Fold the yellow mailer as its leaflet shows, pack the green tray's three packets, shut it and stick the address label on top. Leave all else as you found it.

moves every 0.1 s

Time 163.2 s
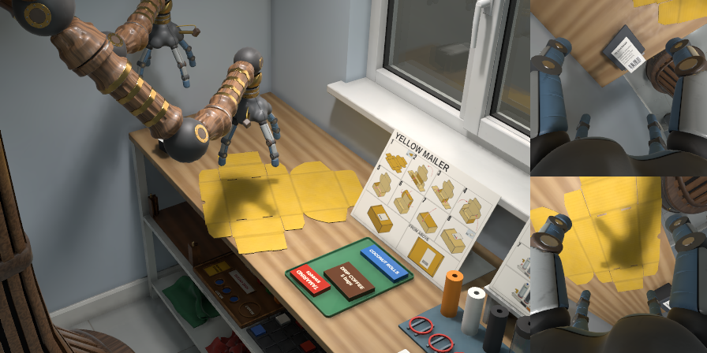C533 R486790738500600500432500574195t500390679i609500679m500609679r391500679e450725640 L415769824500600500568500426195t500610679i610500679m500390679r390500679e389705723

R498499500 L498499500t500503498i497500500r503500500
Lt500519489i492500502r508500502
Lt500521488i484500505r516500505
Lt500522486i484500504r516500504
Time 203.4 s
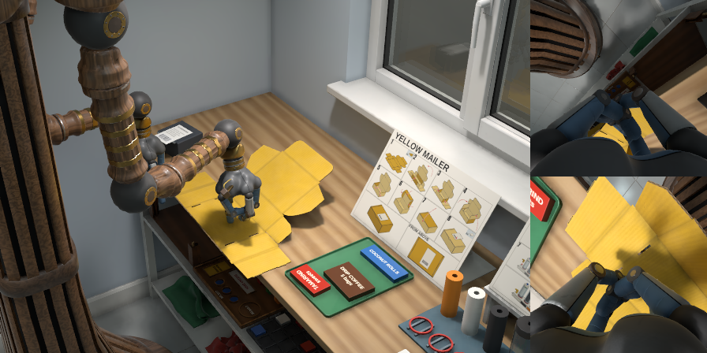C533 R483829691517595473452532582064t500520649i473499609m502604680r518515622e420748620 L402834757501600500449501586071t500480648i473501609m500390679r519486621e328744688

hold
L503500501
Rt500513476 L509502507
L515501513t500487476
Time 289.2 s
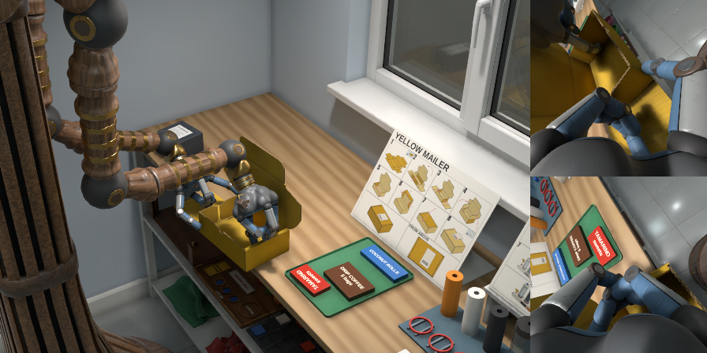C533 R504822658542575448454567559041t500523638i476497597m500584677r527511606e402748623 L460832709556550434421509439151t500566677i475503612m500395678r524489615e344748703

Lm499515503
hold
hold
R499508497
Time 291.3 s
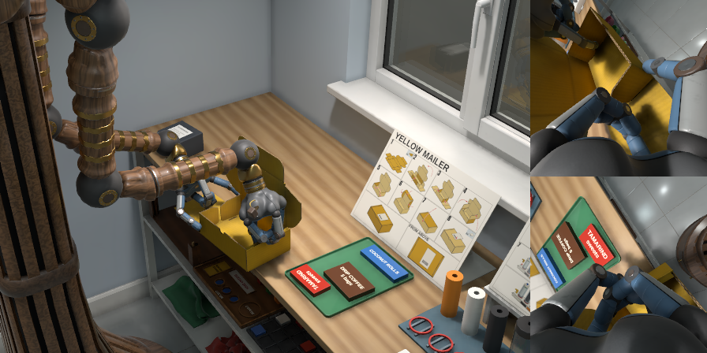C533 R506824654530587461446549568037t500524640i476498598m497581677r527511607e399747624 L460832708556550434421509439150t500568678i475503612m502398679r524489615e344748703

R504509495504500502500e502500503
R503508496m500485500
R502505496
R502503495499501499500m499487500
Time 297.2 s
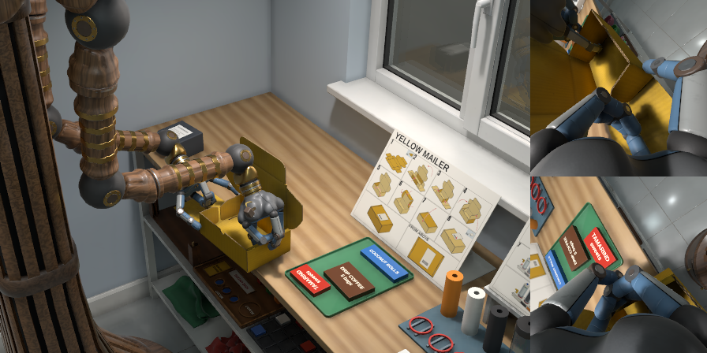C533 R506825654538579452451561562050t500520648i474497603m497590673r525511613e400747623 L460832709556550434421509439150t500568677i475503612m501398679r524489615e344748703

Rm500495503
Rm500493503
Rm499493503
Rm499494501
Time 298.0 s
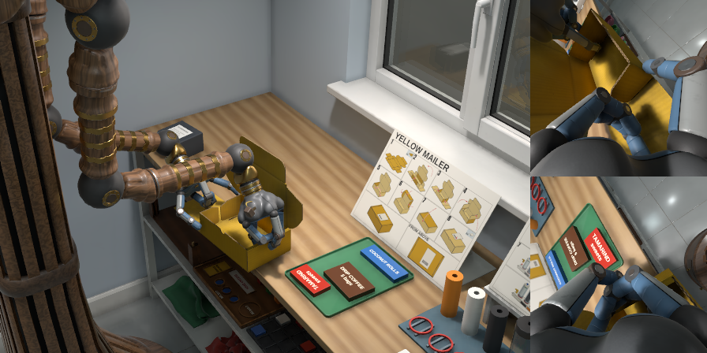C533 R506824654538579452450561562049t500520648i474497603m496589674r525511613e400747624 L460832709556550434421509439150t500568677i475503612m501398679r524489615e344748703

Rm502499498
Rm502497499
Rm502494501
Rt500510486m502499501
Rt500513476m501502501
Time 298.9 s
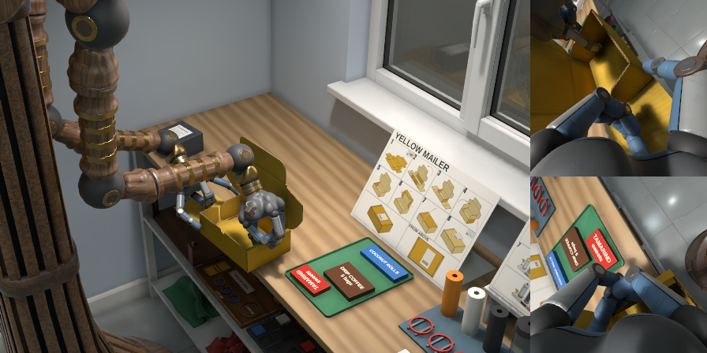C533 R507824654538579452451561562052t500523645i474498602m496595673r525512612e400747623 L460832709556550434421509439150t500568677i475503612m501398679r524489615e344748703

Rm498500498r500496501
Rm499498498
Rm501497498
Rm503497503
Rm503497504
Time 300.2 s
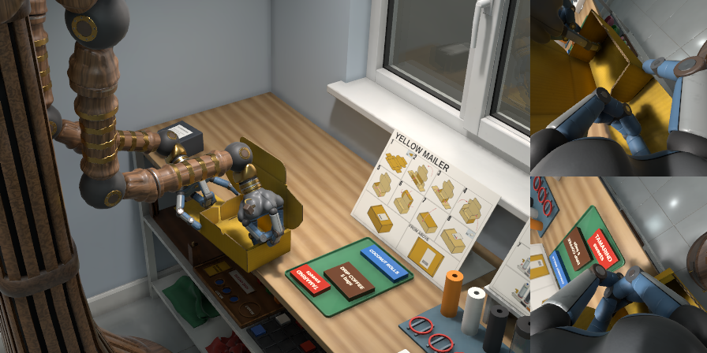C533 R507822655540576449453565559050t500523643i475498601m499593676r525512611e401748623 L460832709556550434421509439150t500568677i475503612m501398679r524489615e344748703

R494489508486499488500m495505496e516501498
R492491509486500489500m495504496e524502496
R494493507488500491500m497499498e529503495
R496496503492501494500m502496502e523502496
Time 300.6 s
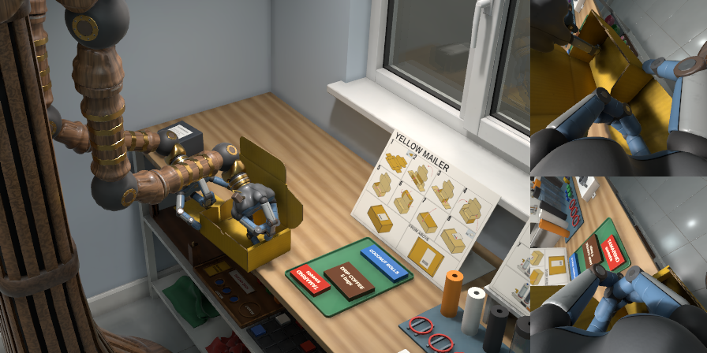C533 R505818658552557436464582545054t500523643i475498601m494597672r526512611e409748622 L460832709557550435421509439150t500568677i475503612m500398679r524489615e344748703

Rm505495504e512501498
Ri501502508m510495504
R499499499500500500500m510495504
Rm510495504
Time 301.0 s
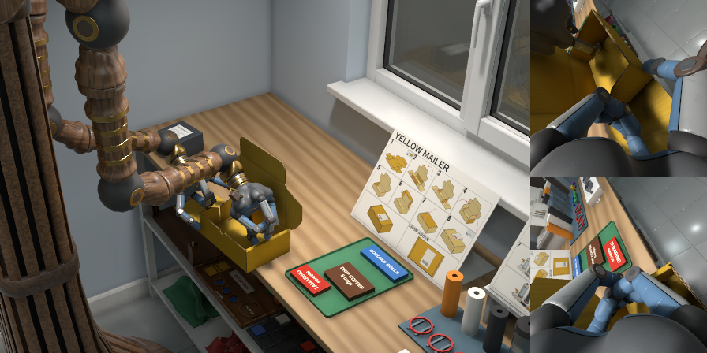C533 R504817659553555435466584543052t500524643i475498601m501596675r526512611e412748622 L460832709556550434421509439150t500568677i475503612m501398679r524489615e344748703

R500502498m507495504r500496502
R500504498m502494504
R500506497m496492503
R501507496m489491502
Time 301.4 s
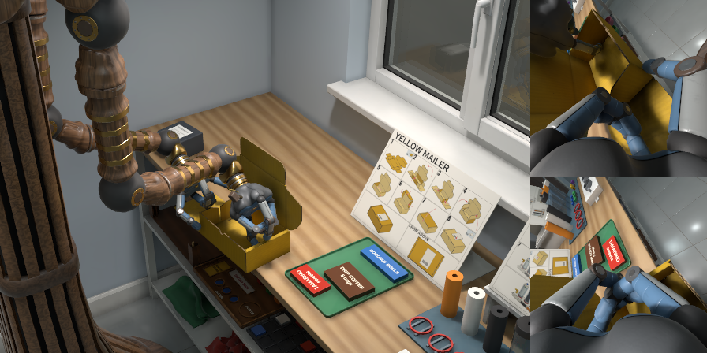C533 R504819659552555435466583543049t500523644i475498601m504592679r526512611e413749621 L460832709556550434421509440150t500568677i475503612m501398679r524489615e344748703

R501507496m489493500
R501509496m490496499
R501510497t500512477m490498498
R500509497t500512476m491498498
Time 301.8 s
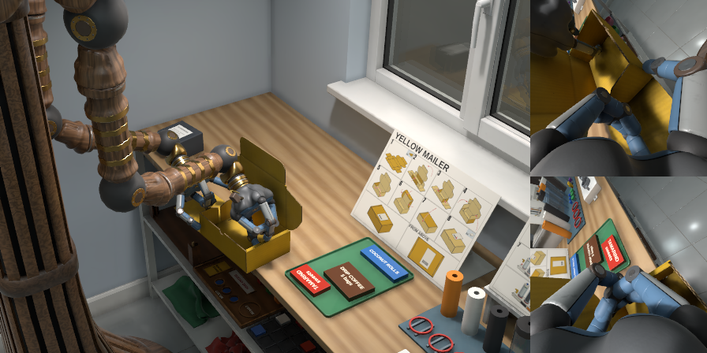C533 R504819659552556436465583544050t500523642i475498601m497593677r526512610e414748621 L460832709556550434421509440150t500568677i475503612m501398679r524489615e345748704

hold
Rt500512477m500498500
Rm507497502r500496503
R499510498m510496503
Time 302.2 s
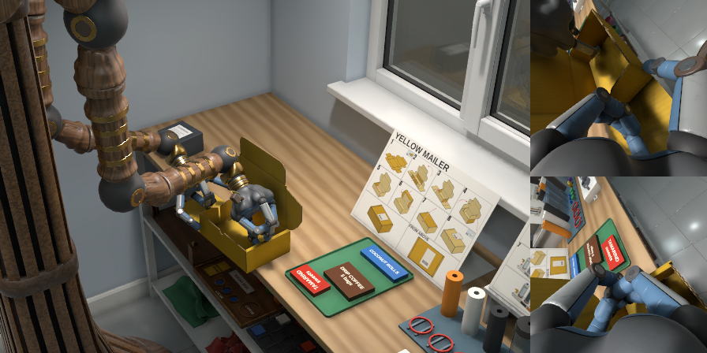C533 R504819659552557436465582544051t500523641i475498601m494593676r526511609e413748621 L460832709556550434421509440150t500568677i475503612m501398679r524489615e345748703

R499514497m510495503
R499515497m511494503
Rm511495503
Rr500496503
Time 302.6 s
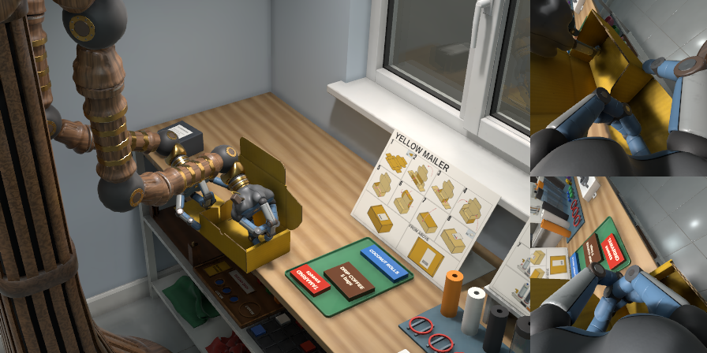C533 R505820659552558437464581546050t500521642i475497601m498591678r526511610e413748621 L460832709556550434421509440150t500568677i475503612m501398679r524489615e345748704

Rm511497502
Rm510499501 Lm499499500
R498515496497500500500m510501500 Lm498499500
R498516496501500503500m510502499 Lm497499500
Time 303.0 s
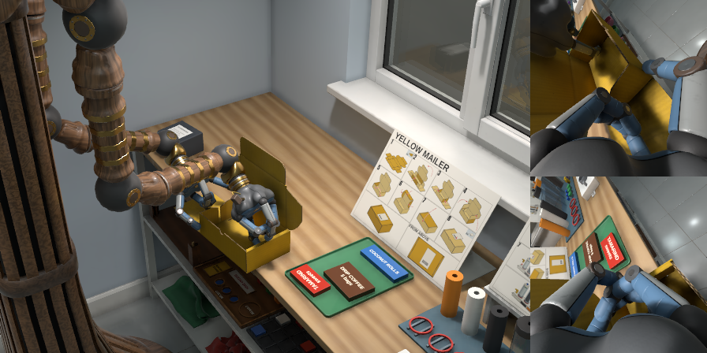C533 R505820659551560439463580548049t500521642i475497601m499590678r526511610e410748622 L460832708556550434421509440152t500567677i475503612m501395678r524489615e345748703

R496516498503500505500 Lm497503501
R496516499503500505500m497503498 Lm497506501
R495517499501500503500m490504497 Lm498509502
R495518499499500501500m490503499
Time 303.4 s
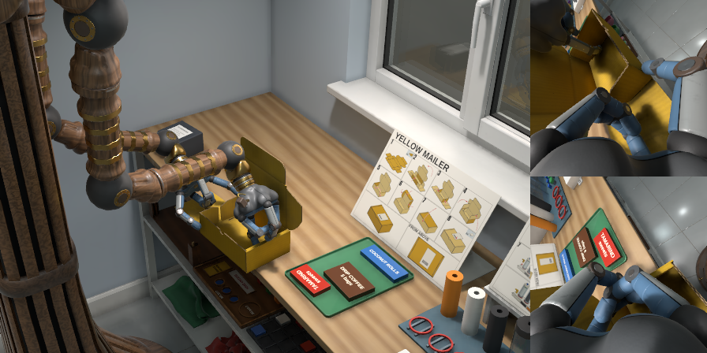C533 R505821658546569444457572555051t500522640i475497600m503592677r527511609e405748623 L460832709556550434421509439151t500566677i475503612m499395678r524489615e344748703

R495518500m497500500 Lm502503501
Ri500503508m501500502 Lm503505501
Rm502500502 Lm505507502
Rm503499502 Lm505509502
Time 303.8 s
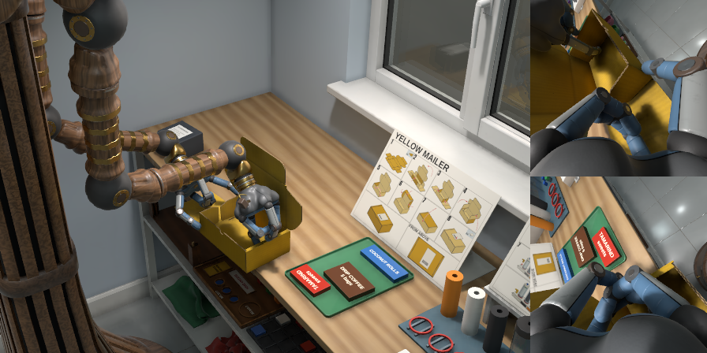C533 R505822658544571446456570556050t500522639i475497600m498592678r527511608e405748623 L460832709556550434421509439151t500566677i475503612m500395678r524489615e344748703

R501501500500500500500m504500502 L501500500500500500500m505511503
Rm504501500 Lm504513503
R501502499m501501500
Rm499500499r499496504
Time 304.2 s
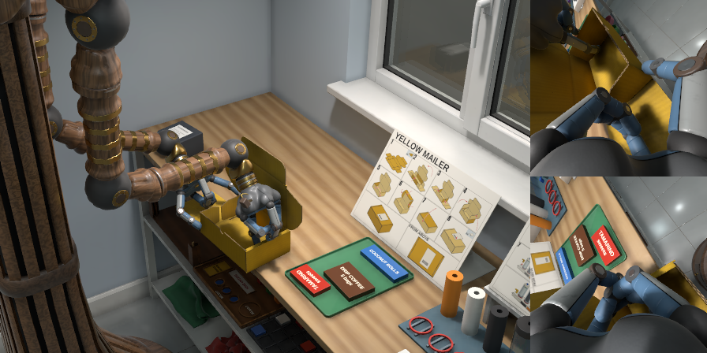C533 R506821659543573447455568557049t500523641i475498601m502592679r526511609e404748623 L460832709556550434421508439150t500566677i475503612m502396678r524489615e344749703

Rm498500500
R497506498497500498500
R494515498495500497500 L499500498501500499500
R491521498494500497500 L499499498501500498500
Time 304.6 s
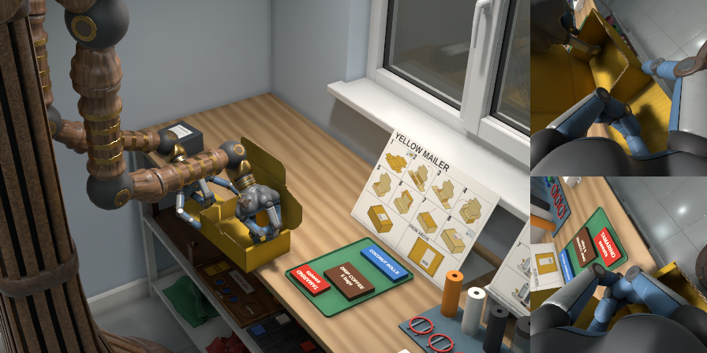C533 R506821658545570445457571556049t500523640i475498601m500592679r526511608e406748623 L460832709556550434421508439150t500566677i475503612m502396678r524489615e344748703

R491522498m499502500
Rm499505501
Rm499506500
Rm500508500
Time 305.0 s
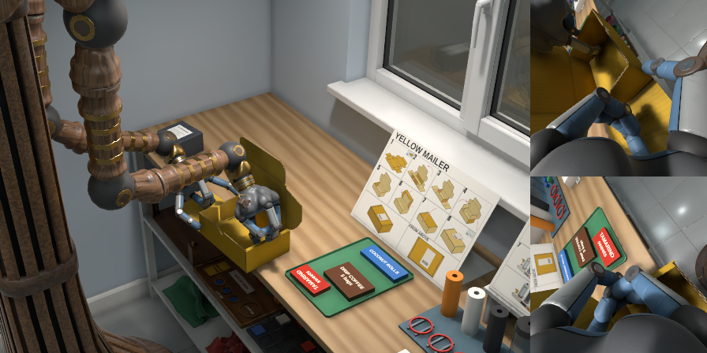C533 R506822658545571445457571556046t500521640i475497601m500587679r526511608e406748623 L460832709557550435422509439150t500566677i475503612m500396678r524489615e344748703

Rm500511499
Rm500500499
Rm501495499
Rm501494499
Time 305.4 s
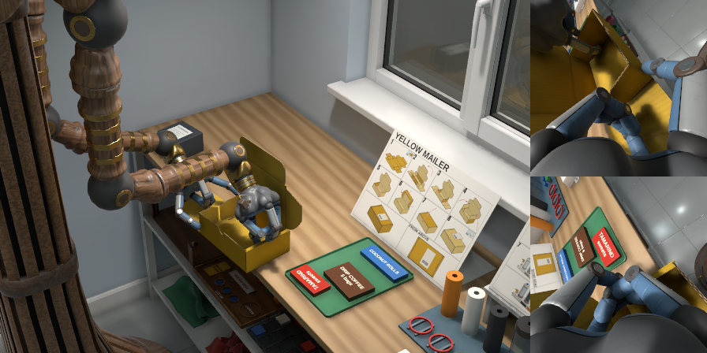C533 R506822658544571445457571556046t500522639i475497600m500587679r527511607e406748623 L460832709557550435422509439150t500566677i475503612m500396678r524489615e344748703

Rm501490500
Rm501487500
Rm501486501
hold
hold
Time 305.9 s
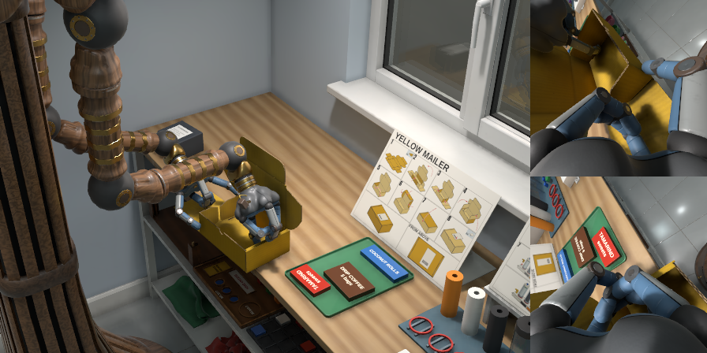C533 R506822658544571445457571556042t500521639i475497600m500583678r527511607e406748623 L460832709557550435422509439150t500566677i475503612m500396679r524489615e344748703

hold
Rm500498501
hold
Rm499496502
Rm499494502
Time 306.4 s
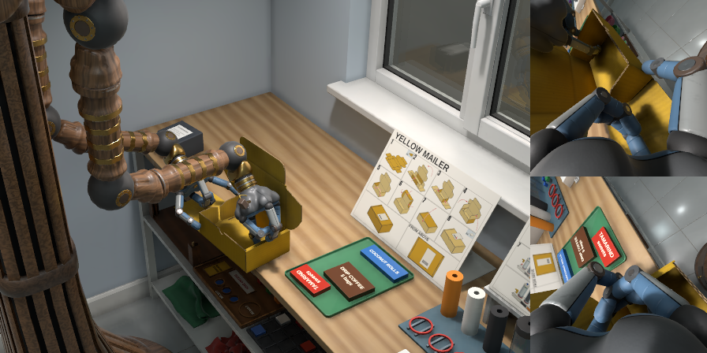C533 R506822658544571445457571556043t500521639i475497600m500584679r527511607e406748623 L460832709557550435422509439150t500566677i475503612m500396679r524489615e344748703

R492516498m499492502
R493512498m499491502
R493507498495499497500
R494503497
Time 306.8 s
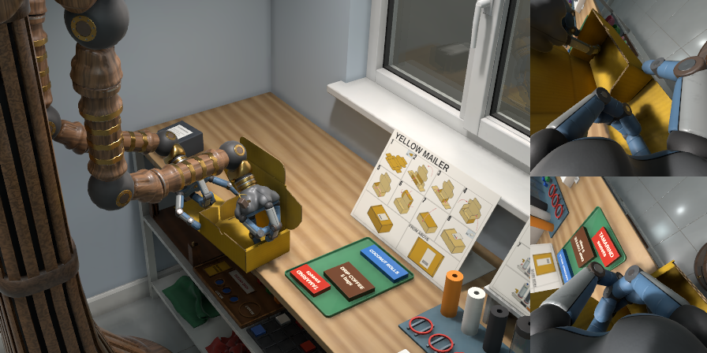C533 R506822659544571445457571556043t500521640i475497601m500584680r526511608e406748623 L460832709557550435422509439150t500567677i475503612m500397679r524489615e344748703

R495499497m500499498
R495497499494499496500m501500498
R495497502494499496500m502501498
R496498502496499497500m503496499
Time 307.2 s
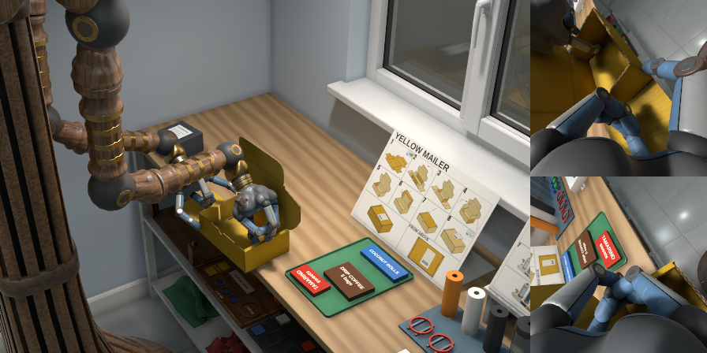C533 R505820658547566441459575552045t500523642i475498601m499587678r526511609e406748622 L460832709557550434421509439150t500567677i475503612m502397679r524489615e344749703

Rm504492499
Rm504488500
Rm503487501
R497500501499500500500m502489502
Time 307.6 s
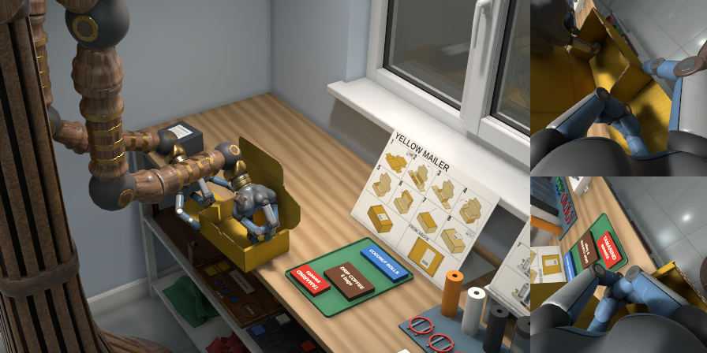C533 R505820658548565441460576551043t500523643i475498601m501586677r526511609e406748622 L460832709557550434421510439150t500567677i475503612m502397679r524489615e344748702

R498499501498501499500m501491503
R499498500497502498500m500492503
Rm499491503
Rm498488502
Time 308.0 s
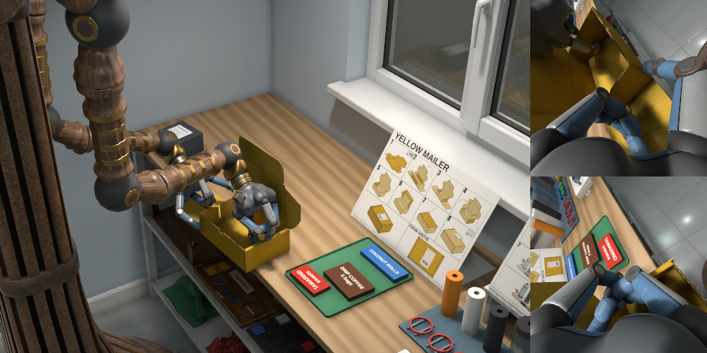C533 R505819658548563438462578550044t500522644i475498601m501586679r526511609e410748622 L460832709557550435421509439150t500567677i475503612m502397679r524489615e344748703

hold
hold
Rt500499500m500504500
Rt500499500m500507500
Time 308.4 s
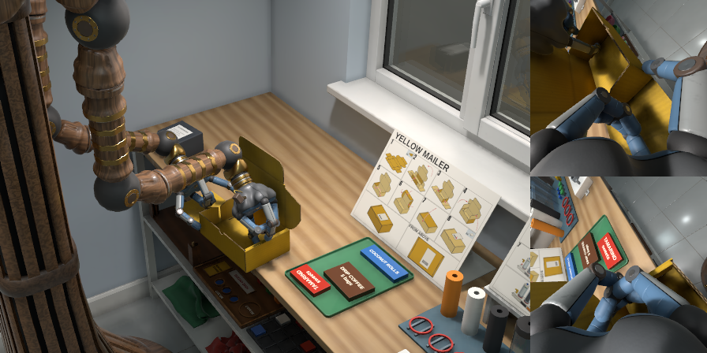C533 R504819659547563439462577550046t500521645i475498602m500587679r526511610e410748622 L460832709557550435421510439150t500567677i475503612m503397679r524489615e344748702

Rt500500499m501509499
Ri500502507m501508499
Ri500503507m501502499
Rt500502498m500497500
Ri500503508m500494501
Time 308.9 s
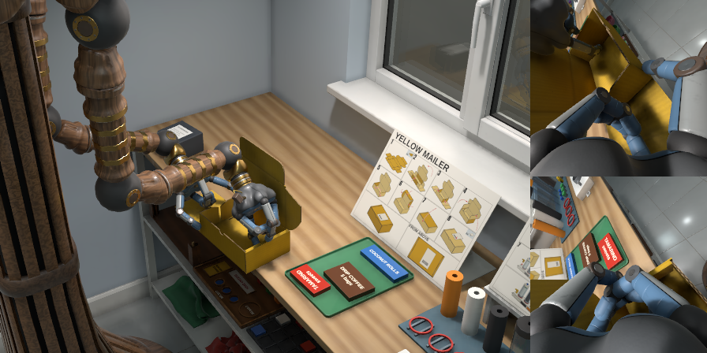C533 R504819659548562438462578549052t500520647i475497603m501592679r525511611e410748622 L460832709557550435421510439150t500567677i475503612m503397679r524489615e344748703

Rm499490501
Rm499488501
Rm499488501
hold
Ri500503507
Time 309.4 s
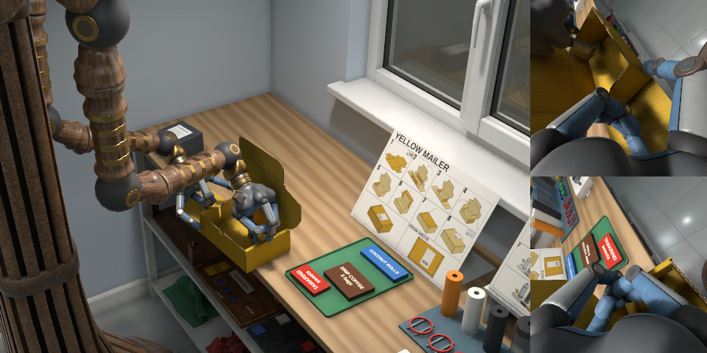C533 R504819659548563438462578550048t500520647i475497604m500587679r525511612e410748622 L460832709557550435421510439150t500567677i475503612m504397679r524489615e344748702

R499499499m500491501
R498499501496500497500
R498498501494500495500m501494501
R499498500495501497500m501496501
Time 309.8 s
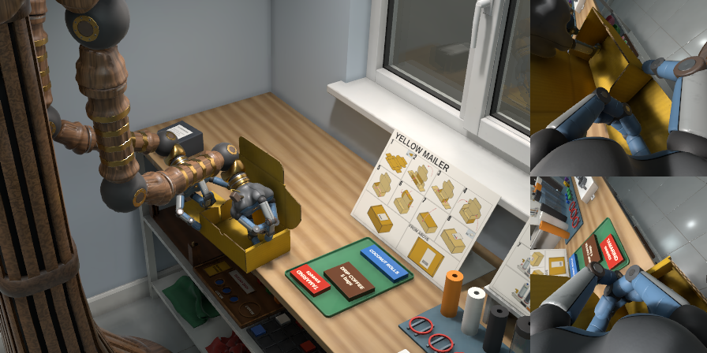C533 R504819659550558436465581546048t500519649i474497604m500587679r525511612e414749621 L460832709557550435421510439150t500567677i475503612m504397679r524489615e344748702

hold
R500499497499500499500
R499499497
hold
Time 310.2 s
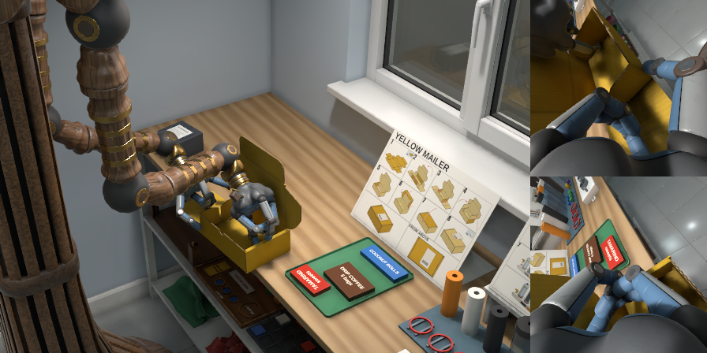C533 R504819659550557435465582545049t500519648i474497605m501588680r525511613e415749621 L460832708557550435421510439150t500567677i475503612m504397679r524489615e344748702

R499500499
R499500500i500503507m499501499
R498500501m499502499
R497498502m499503499
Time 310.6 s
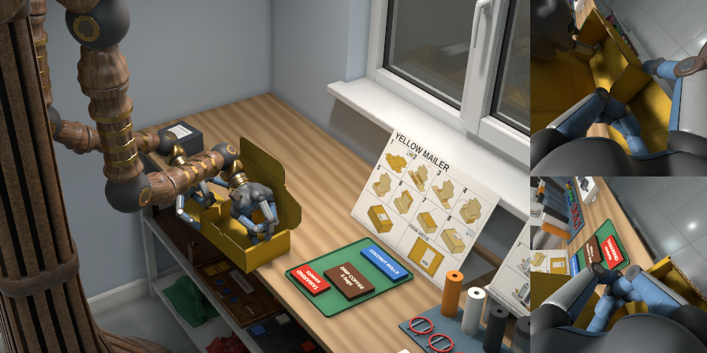C533 R503819660550556435466583545050t500520648i474497606m500589679r524511613e416749620 L460832709557550435421510439150t500567677i475503612m504397679r524489615e344748702

R496497502i500503507m499501499
Rm499500500
Rm500499500
hold
Rm501500500
hold
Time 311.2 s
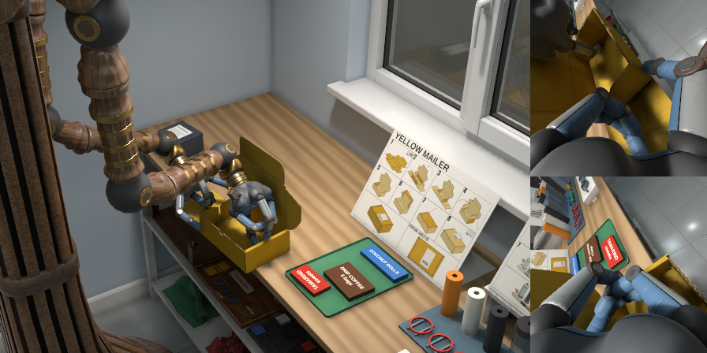C533 R503818661550556434466583545051t500519649i474497605m500590679r524511613e417749620 L460832709557550435421510439150t500567677i475503612m504397679r524489615e344748702

R500497500501500501500 L500499500500500500500
R500496500502500501500i500503507 L500499501500500501500
R500497499501500501500
hold
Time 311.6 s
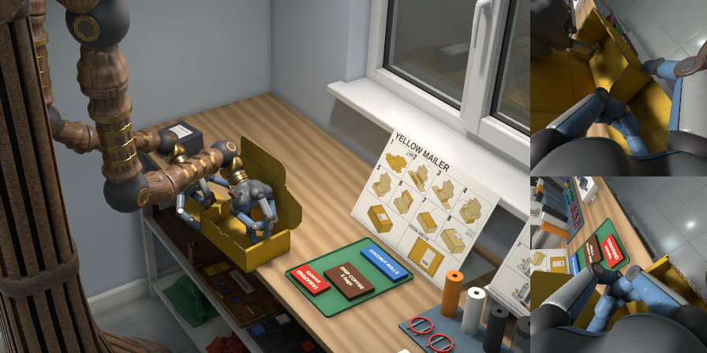C533 R503817661549558435465581546050t500519648i474497606m500590679r524511613e415749621 L460832709556550435421509439150t500567677i475503612m504397679r524489615e344748703

L500500499
hold
hold
hold
R499500499 L498499500
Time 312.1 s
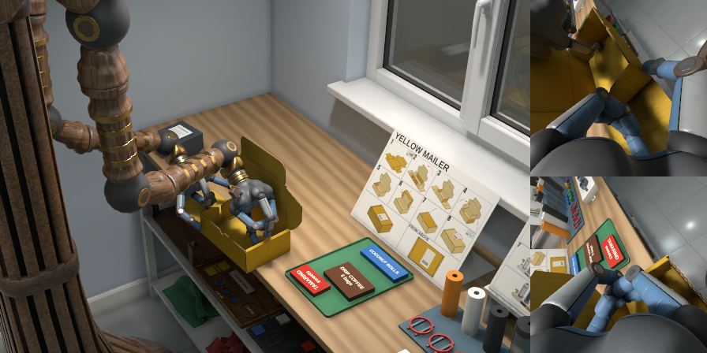C533 R503817661549558435465582546050t500520648i474497606m500590679r524511613e416749621 L460832709556550435421509439150t500567677i475503612m504397679r524489615e344748703

Ri500503507
hold
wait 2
Rm500495500
Rm500493501 L499499499
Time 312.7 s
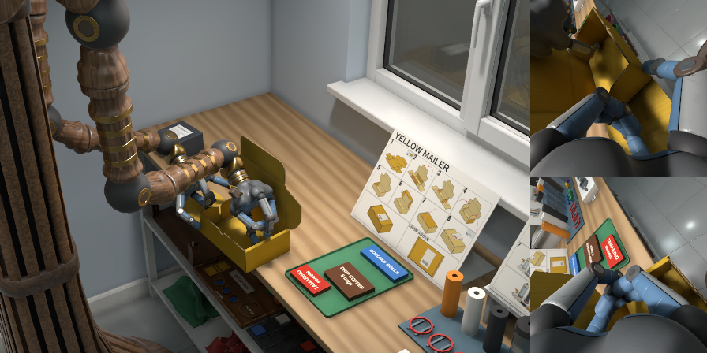C533 R503817661550558435465582546048t500520648i474497606m500588679r524512613e416749621 L460832709556550435421509439150t500567677i475503612m504397679r524489615e344748703

Rm500493500
hold
hold
hold
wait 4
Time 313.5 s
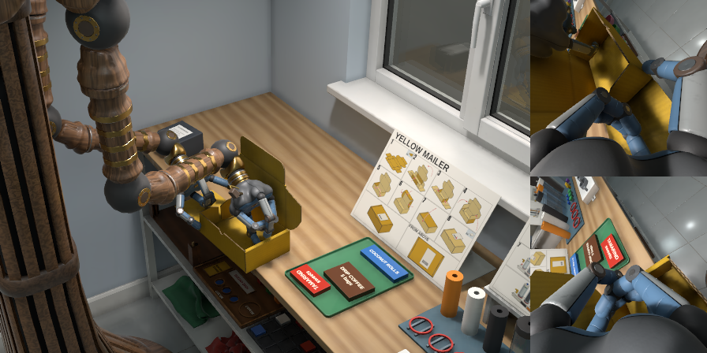C533 R503817661550558435465582546043t500520648i474497606m500582679r524512613e416749621 L460832709556550435421509439150t500567677i475503612m504397679r524489615e344748703

R499502499
R499505499
R499507499
R499507499
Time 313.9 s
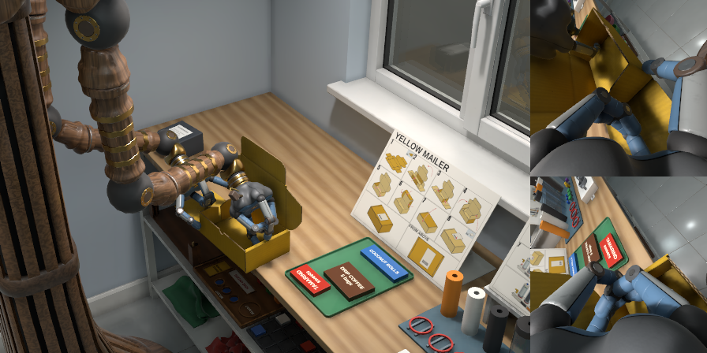C533 R503819661550558435465582546044t500518649i474497606m500582679r524511613e418749620 L460832709556550434421509439150t500567677i475503612m502397679r524489615e344748703

R499508498m499501501
R499509498r502495500
R498509499
Rm499499501
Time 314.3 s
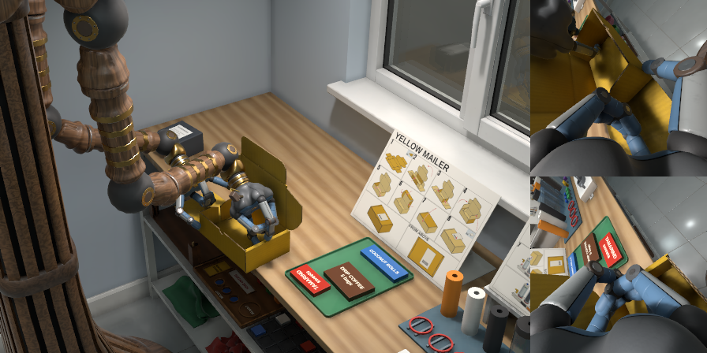C533 R503820661549559436464581547047t500517649i474497608m500583679r524511614e419748620 L460832709556550434421508439150t500567677i475503612m502397679r524489615e344748703

hold
Rm499498500
R499509498m500497499
R499512497m501499499
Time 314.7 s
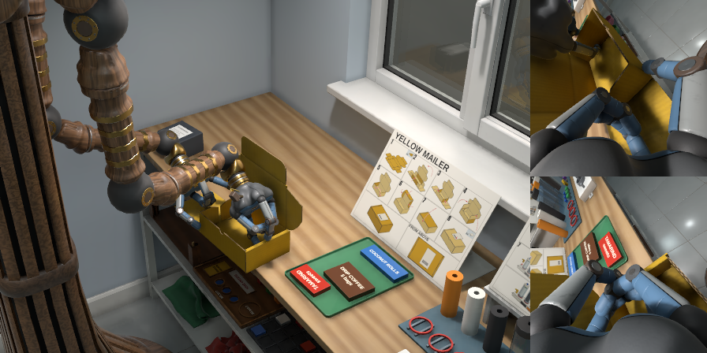C533 R503820661549559436464581547046t500516649i474497608m499581679r525511614e418749620 L460832709556550434421508439150t500567677i475503612m502397679r524489615e344748703

R499514497m501501499
R500500499500500500500m501502500 L501500499500500500500
R500500500m502502500
Rm501501500
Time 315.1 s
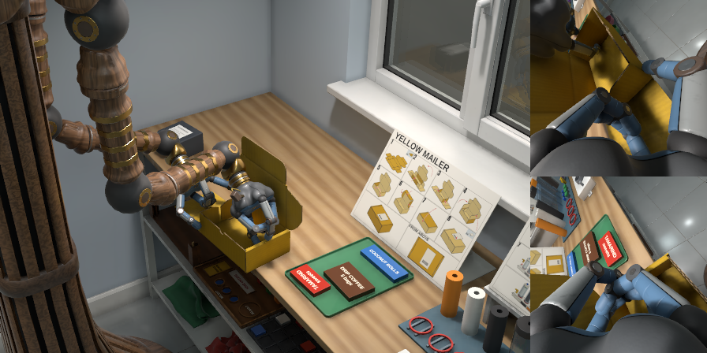C533 R504820661549560437463580548046t500517650i474497609m501583679r525511614e417749620 L460832709556550434421507439150t500567677i475503612m503397679r524489615e344749703

L499499499
Rm499499500
hold
R498507497499500499500 L499499499501500499500
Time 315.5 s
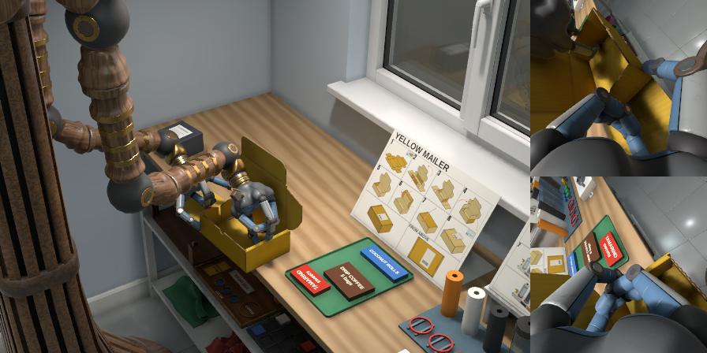C533 R504820661549559436464581547046t500517650i474497609m500583679r525511614e418749620 L460832709556550434421508439150t500567677i475503612m503397679r524489615e344748703

R496515497498500499500 L500499499501500498500
R495515497498500499500 L500499499
hold
R496514496
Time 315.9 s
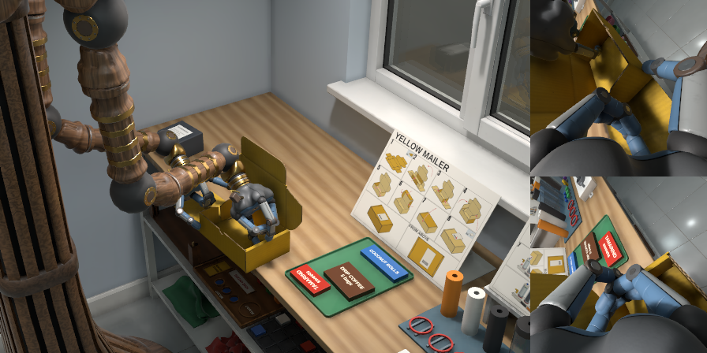C533 R504821661550559436465581547048t500515649i474497609m500582679r525511614e420748620 L460832709557550434421508439150t500567677i475503612m502397679r524489615e344748703

Rm499500501 L501499499
hold
hold
hold
L502499498
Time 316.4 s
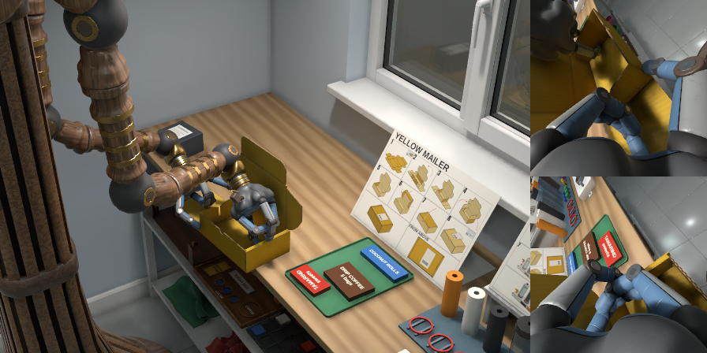C533 R504821661549559436465581548049t500514649i474497610m500583679r525511615e420749620 L460832709557550434421508439150t500567677i475503612m502397679r524489615e344748703

Rm501500500
Rm501499499
hold
R496513496497500499500
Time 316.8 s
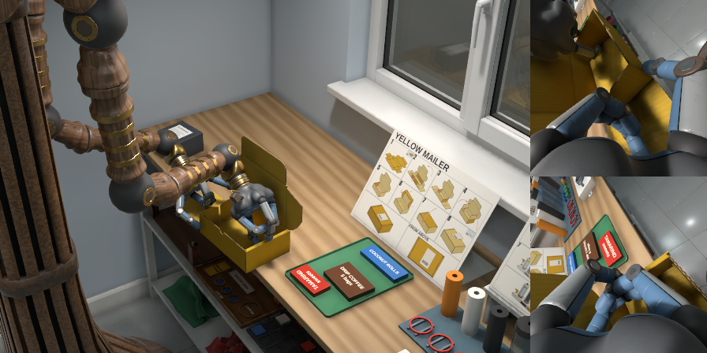C533 R504821661549559436465581548048t500514650i474497610m500582679r525511615e419749620 L460832709557550434421509439150t500567677i475503612m502397679r524489615e344748703

R496511496
R495503497
R494493499499500501500m499500501
R495483498504500503500
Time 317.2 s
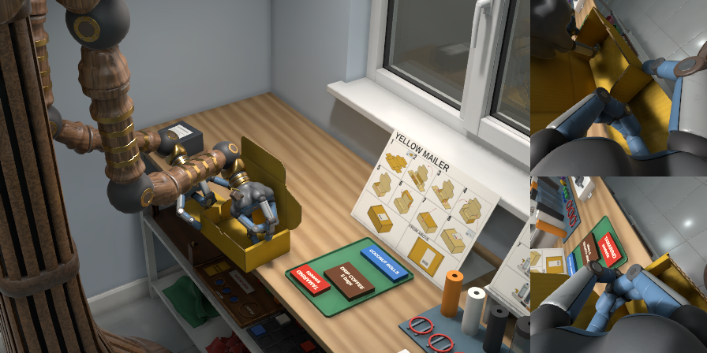C533 R503819661548561437463579548047t500516652i474497610m500582679r525511615e418749620 L461832709556550434421509439150t500567677i475503612m503397679r524489615e344749703

R499473495510499507500
R502468489514499511500
R509467482517500512500
R516472476517500511500m501500500
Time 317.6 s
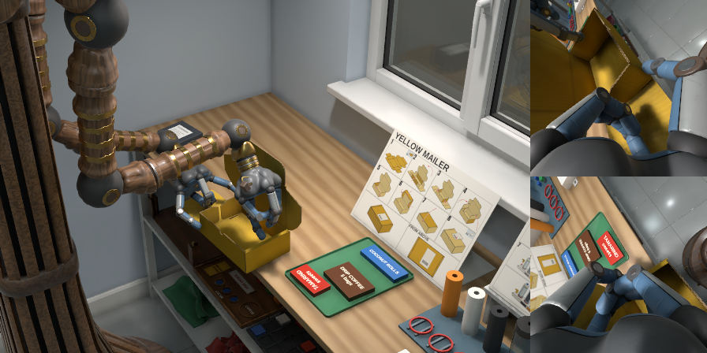C533 R505806656536581454451559565045t500518649i475497610m499582679r525512615e399747624 L460831709557550434421509439150t500567677i475503612m504397679r524489615e344748703

R521480473514500509500
R520492473508500506500
R516500478504500503500
R507502488
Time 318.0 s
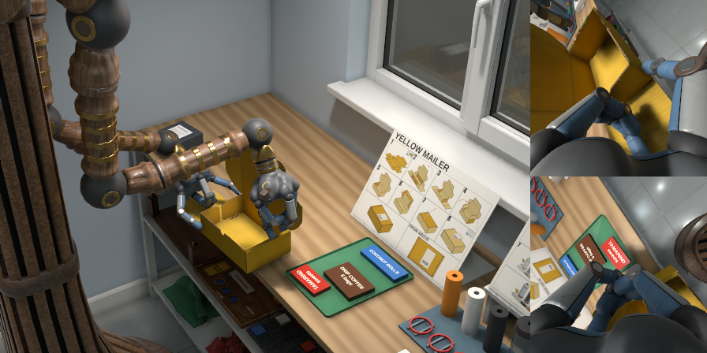C533 R513803647528589464446546571045t500517651i474497610m500582679r525512615e401747624 L461832709557550435421509439150t500567677i475503612m504397679r524489615e344748703

R500500497500500500500
hold
hold
Rt500514480m500509500
